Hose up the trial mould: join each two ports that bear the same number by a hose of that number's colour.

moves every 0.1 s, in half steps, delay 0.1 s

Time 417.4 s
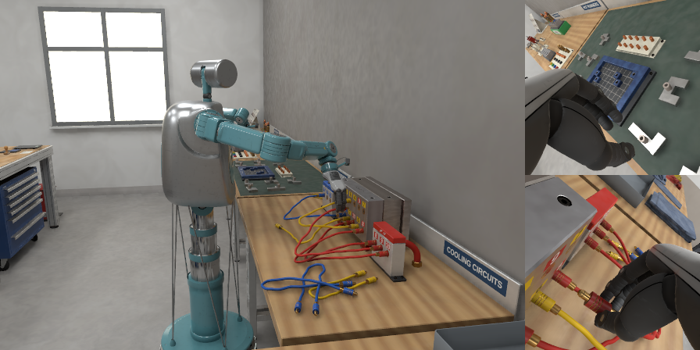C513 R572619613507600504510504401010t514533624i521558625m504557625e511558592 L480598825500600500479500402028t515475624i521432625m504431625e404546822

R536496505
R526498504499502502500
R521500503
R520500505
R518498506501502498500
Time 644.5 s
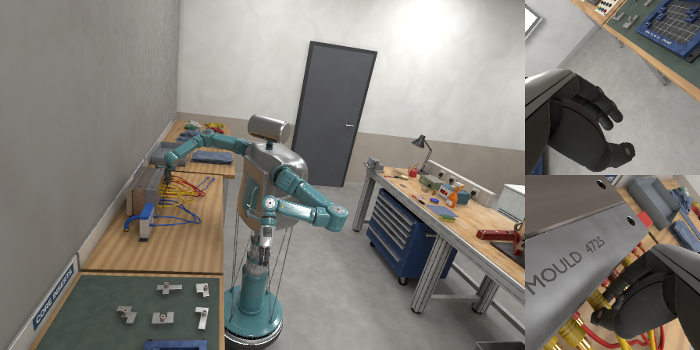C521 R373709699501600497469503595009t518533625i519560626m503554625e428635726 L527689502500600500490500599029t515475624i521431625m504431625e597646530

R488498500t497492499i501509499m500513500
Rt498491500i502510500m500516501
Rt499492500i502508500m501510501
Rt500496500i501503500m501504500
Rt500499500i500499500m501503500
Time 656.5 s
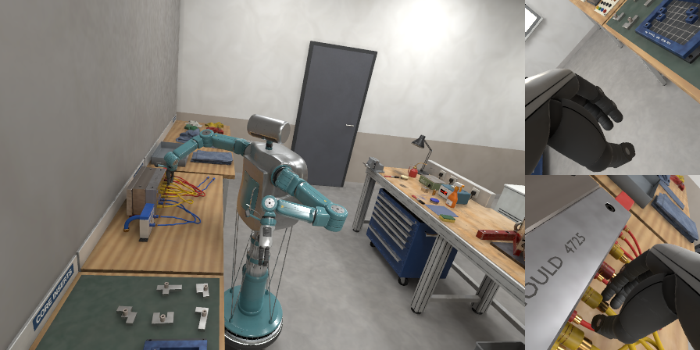C521 R376709700494600495489504599017t516530624i521562625m504562626e427635726 L526689502500600500490500599029t515475624i521431625m504431625e597646530

Rt500503501i500495500m500494500
Rt499503501i500495500m500494500
Rt499504500i500499500m500494500
Rt500506499m500494499
Rt500502499m500493499
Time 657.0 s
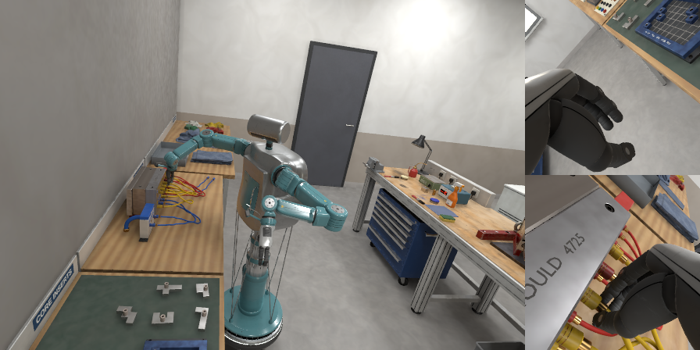C521 R376709700494600495489504599008t515533625i521558626m504554626e428635726 L526689503500600500490500599029t515475624i521431625m504431625e597646530

Rt501511497i500493498m500495498
Rt503527489i499481492m501490494
Rt505542478i498473486m501485490
Rt506545474i497471484m501483490
Ri497471484m500483490
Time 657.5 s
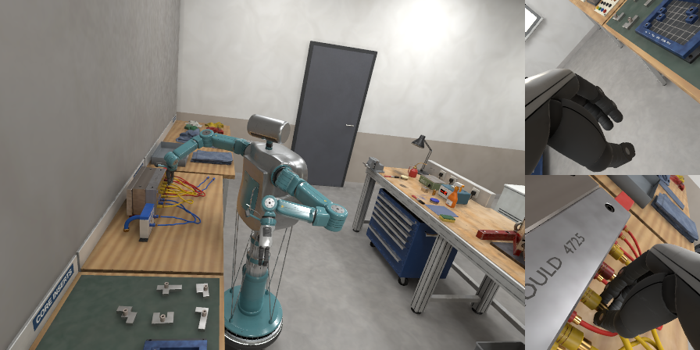C521 R376709700494600496489504599005t516535624i522556625m507553626e428635726 L526689503500600500490500599029t515475624i521431625m504431625e597646530

hold
hold
Ri497470484m500482490
hold
R495498497500496500500
R490496497499494502500
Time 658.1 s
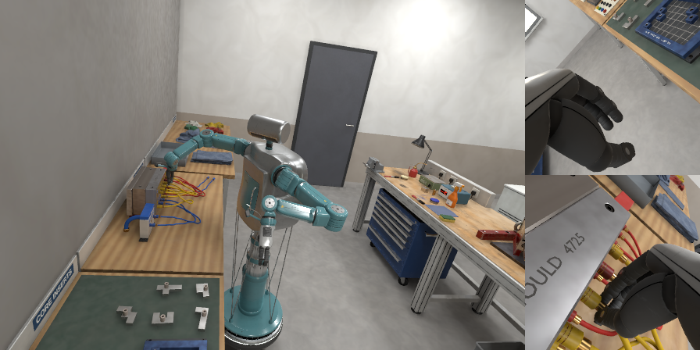C521 R376709700494600496489504599004t516535624i522556626m505554626e427635726 L526689503500600500490500599029t515475624i521431625m504431625e597646530

R486494496499492502500
R481492496498490503500e498490496
hold
hold
R482496494
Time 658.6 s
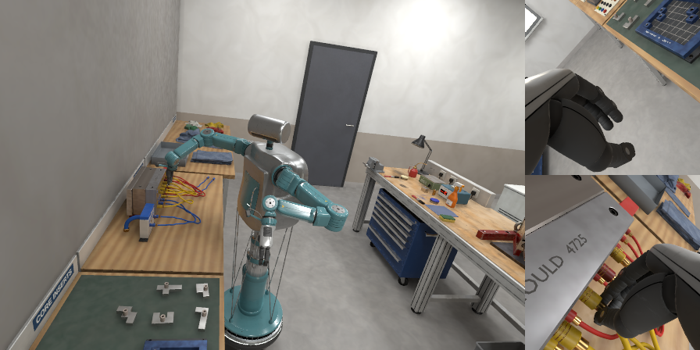C521 R375709700495600495483504599004t515535624i521556626m505553626e428634726 L527689503500600500490500599029t515475624i521431625m504431625e597646530

hold
hold
R496500500499500502500
R507504504501500498500
R507504504
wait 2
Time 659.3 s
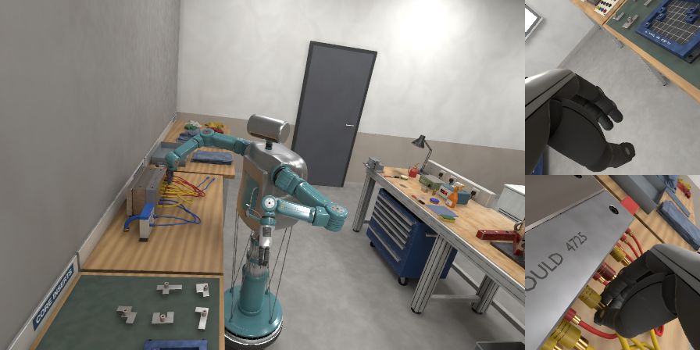C521 R376709700495600495483504599004t516535624i522556626m505553626e428634727 L526689502500600500490500599029t515475624i521431625m504431625e597646530

R503500499t506544476
R501498498t504533484i498479489m499489493
R509480501t501509496i499497497m499504497
R524460502t500491500i500510499m499514499
R551448509504498500500t499488500i500512499m501515499
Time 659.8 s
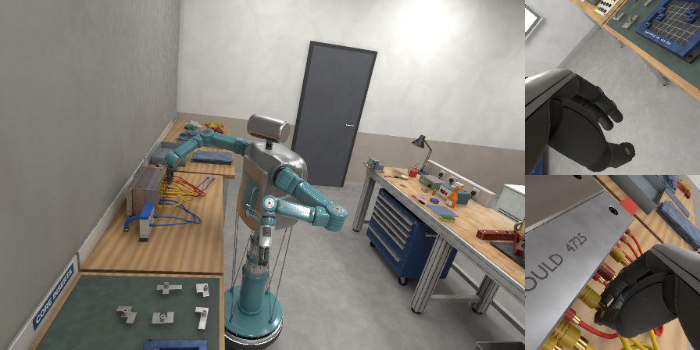C521 R377707700496600496483504599002t516538623i521556625m504555625e429633729 L526689502500600500490500599029t515475624i521431625m504431625e597646530

R572450516506494501500t499485502m500512501
R583456537505482499500i500506501
R588460556504468498500t500498501
R588464572502456497500
R585470580503450495500
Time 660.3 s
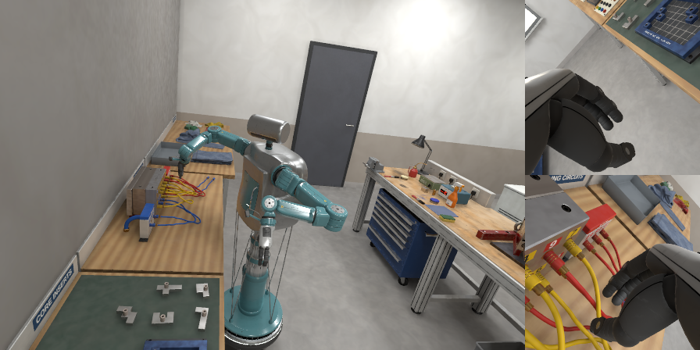C521 R396695709496600499466500594029t515525625i521569625m504569625e445632751 L526689502500600500490500599029t515475624i521431625m504431625e597646530

R581478580503448495500t500501500m500499500
R575482574503450495500e652560581
R555486560502460497500
R534492545502472497500
R514496527502484497500
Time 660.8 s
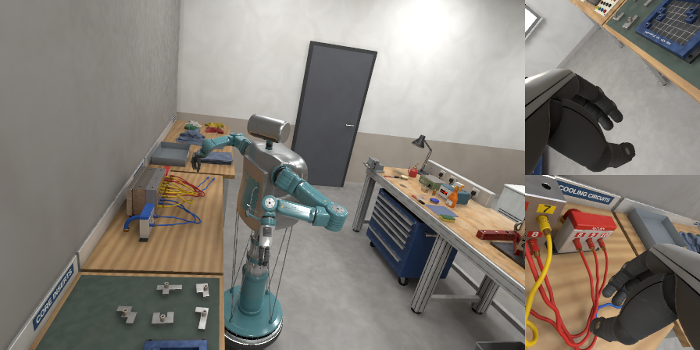C521 R415689727499600499431500572028t515525625i521569625m504568625e478644769 L527689503500600500490500599029t515475624i521431625m504431625e597646530

hold
hold
hold
hold
B500496497
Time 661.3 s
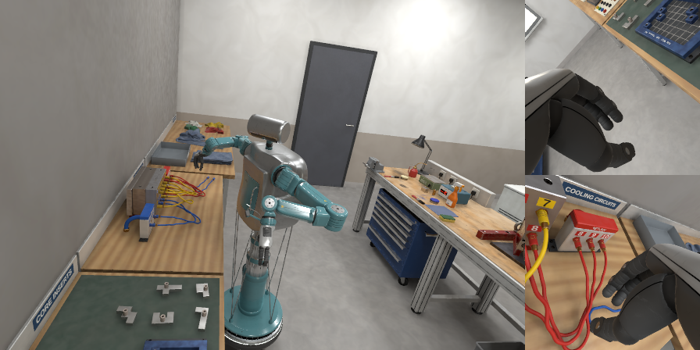C521 R416689730500600500428500569028t515525625i521569625m504568625e481645769 L526689502500600500490500599029t515475624i521431625m504431625e597646530

B499489492
B498481487
B498473482
B497465477
B496459472
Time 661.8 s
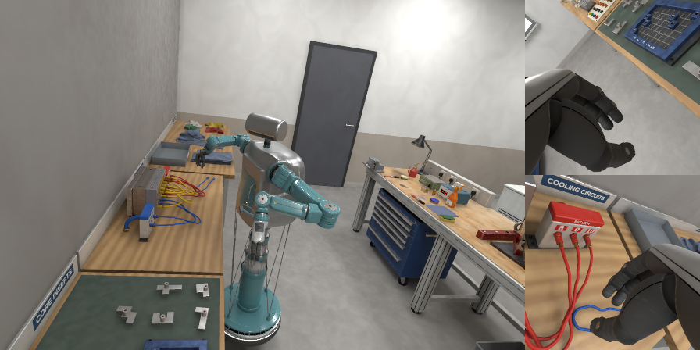C521 R417689747500600500432500573028t515525625i521569625m504568625e483645783 L514689514500600500495500600029t515475624i521431625m504431625e587646537

B495453468
B495447464
B494442461
B493438458
B493435455
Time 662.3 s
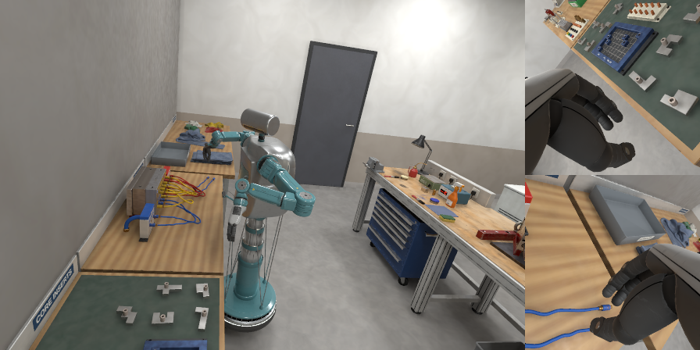C521 R422689790500600500443500582028t515525625i521569625m504568625e494645817 L487689546500600500509500600029t515475624i521431625m504431625e562646559

B492433453
B492431452
B492430452
B492430452
B492430452
